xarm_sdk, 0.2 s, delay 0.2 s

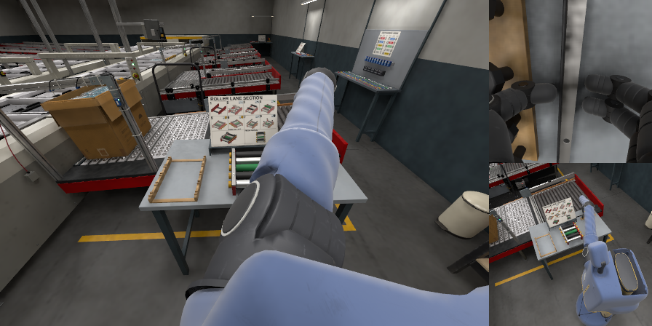R -8 -1227 4, -3 7 -100, 31 -95 -8, 31, tips 0 -28 158, 15 26 160, -15 26 160. Base. Head -74 37. Camera 75 -95 654, 22 -77 -60, -96 -28 0
arm.set_servo_cartesian([-7.6, -1227.5, 3.8, -175.6, 0.3, 17.8])
arm.set_gripper_position(171)
arm.move_thumb(0.0, -27.5, 158.4)
arm.move_index(15.2, 25.7, 159.7)
arm.move_middle(-15.2, 25.6, 159.8)
base.move(0.0, 0.0, 0.0)
head.move(-73.8, 36.7)

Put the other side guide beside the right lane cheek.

arm.set_servo_cartesian([-6.8, -1226.4, -0.1, -175.7, 0.4, 17.7])
arm.set_gripper_position(105)
arm.move_thumb(0.0, -20.9, 158.5)
arm.move_index(15.2, 18.7, 160.3)
arm.move_middle(-15.2, 18.6, 160.5)
base.move(0.0, 0.1, 0.0)
